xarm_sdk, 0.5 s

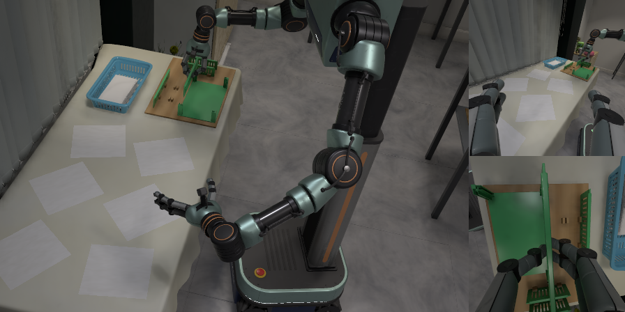R 438 -366 874, 16 9 -98, 95 -29 13, 0, tips 0 -5 144, 12 8 146, -12 8 146. L 490 381 1027, 38 -89 -23, -92 -40 1, 126, tips 0 75 145, 12 -74 147, -12 -74 147. Base. Camera 559 1332 2064, -14 -72 -68, -99 9 11
right.set_servo_cartesian([438.3, -366.3, 874.1, 172.4, -7.9, 73.9])
right.set_gripper_position(0)
right.move_thumb(0.0, -4.7, 144.4)
right.move_index(11.5, 7.7, 146.2)
right.move_middle(-11.5, 7.8, 146.1)
left.set_servo_cartesian([490.2, 381.0, 1027.0, 178.3, -76.5, -65.0])
left.set_gripper_position(850)
left.move_thumb(0.0, 75.2, 145.4)
left.move_index(11.5, -74.1, 146.5)
left.move_middle(-11.5, -74.1, 146.5)
base.move(0.0, 0.0, 0.0)

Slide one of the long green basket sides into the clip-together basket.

right.set_servo_cartesian([325.5, -331.9, 866.6, 172.6, -8.2, 73.9])
right.set_gripper_position(3)
right.move_thumb(0.0, 27.6, 121.0)
right.move_index(11.5, -20.1, 130.5)
right.move_middle(-11.5, -19.2, 131.0)
left.set_servo_cartesian([490.0, 381.0, 1027.1, 178.6, -76.5, -65.2])
base.move(-0.1, -0.1, 0.0)
